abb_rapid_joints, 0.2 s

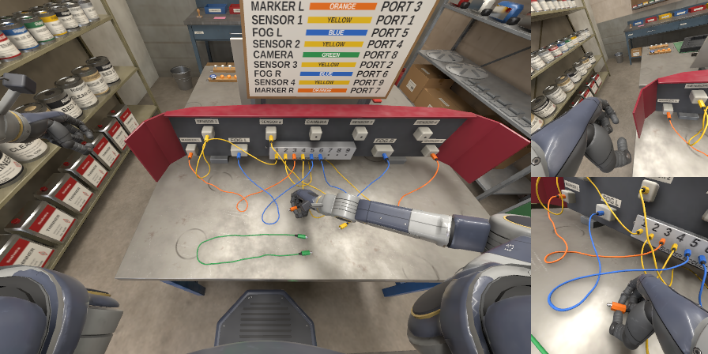R joints 59 68 -123 101 -147 26 -109, 445 -107 795, -8 37 -93, 98 22 0, 3, tips 18 32 105, 19 58 107, 7 43 73, -10 40 65, -21 39 59. L joints 84 74 -53 97 -109 85 -142, 473 447 1104, 19 -33 -93, -87 -50 0, 15, tips 18 -26 106, 17 -69 107, 6 -44 74, -10 -41 66, -22 -40 59. Torso joints 580. Base. Head 0 52. Camera 107 1 1434, 61 0 -79, 0 -100 0
T_ROB_R: MoveAbsJ [58.9,68.3,-123.0,101.3,-147.2,26.1,-109.3], vmax, fine, tool0;
T_ROB_R: g_MoveTo 2.9;
T_ROB_R: Set_thumb [18.2,32.5,105.3];
T_ROB_R: Set_index [18.5,57.6,106.8];
T_ROB_R: Set_middle [6.6,43.1,73.1];
T_ROB_R: Set_ring [-10.0,40.3,64.9];
T_ROB_R: Set_little [-21.2,39.1,58.8];
T_ROB_L: MoveAbsJ [84.2,73.5,-52.7,96.8,-109.1,85.4,-141.9], vmax, fine, tool0;
T_ROB_L: g_MoveTo 15.2;
T_ROB_L: Set_thumb [17.6,-25.8,106.0];
T_ROB_L: Set_index [17.3,-68.6,107.5];
T_ROB_L: Set_middle [6.3,-43.5,74.3];
T_ROB_L: Set_ring [-9.9,-40.6,66.1];
T_ROB_L: Set_little [-21.6,-39.6,59.3];
Set_torso [579.5];
Set_base [0.0,0.0,0.0];
Set_head [-0.1,52.0];

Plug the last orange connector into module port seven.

T_ROB_R: MoveAbsJ [58.9,68.0,-123.2,101.1,-147.4,26.0,-109.4], vmax, fine, tool0;
T_ROB_R: g_MoveTo 0.0;
T_ROB_R: Set_thumb [20.1,52.7,94.7];
T_ROB_R: Set_index [22.4,39.1,95.3];
T_ROB_R: Set_middle [6.6,43.1,70.8];
T_ROB_R: Set_ring [-10.0,39.9,62.4];
T_ROB_R: Set_little [-21.1,39.0,56.5];
T_ROB_L: MoveAbsJ [84.1,73.6,-52.7,96.8,-109.1,85.4,-141.9], vmax, fine, tool0;
T_ROB_L: Set_index [17.2,-69.3,107.6];
T_ROB_L: Set_middle [6.3,-43.5,74.4];
T_ROB_L: Set_ring [-10.0,-40.7,65.5];
T_ROB_L: Set_little [-21.2,-39.6,59.1];
Set_head [-0.3,52.0];
